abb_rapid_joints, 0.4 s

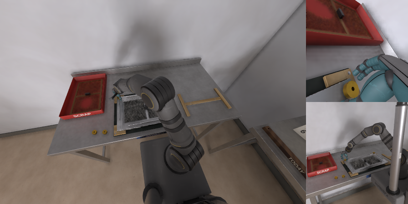R joints -29 35 4 92 -12 17 14, 523 300 37, 0 0 -100, 88 48 0, 49, tips 12 8 104, 20 70 105, 6 70 105. Torso joints 522. Base. Head -12 54. Camera 11 145 629, 57 -12 -81, -20 -98 0
MoveAbsJ [-29.3,34.7,3.6,92.2,-12.3,16.7,13.5], vmax, fine, tool0;
g_MoveTo 48.6;
Set_thumb [12.1,8.5,104.3];
Set_index [19.8,69.7,105.4];
Set_middle [5.5,69.8,104.8];
Set_torso [522.0];
Set_base [0.0,0.0,0.0];
Set_head [-11.6,54.4];

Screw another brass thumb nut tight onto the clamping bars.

MoveAbsJ [-30.7,41.5,3.5,80.9,-12.2,21.2,13.9], vmax, fine, tool0;
g_MoveTo 48.4;
Set_thumb [12.8,9.2,104.5];
Set_index [19.8,69.3,105.3];
Set_base [0.2,0.1,0.0];
Set_head [-11.7,54.4];
